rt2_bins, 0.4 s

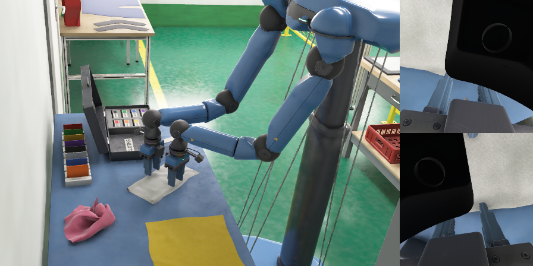R 544 -103 33, -3 2 -100, 73 68 -1, 42. L 466 -20 33, 2 -1 -100, -73 -68 0, 42. Base. Camera 792 1426 1102, -23 -83 -50, -97 23 8

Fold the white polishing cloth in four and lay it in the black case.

0 128 128 113 128 128 128 141 128 128 113 128 128 128 141 128 128 128
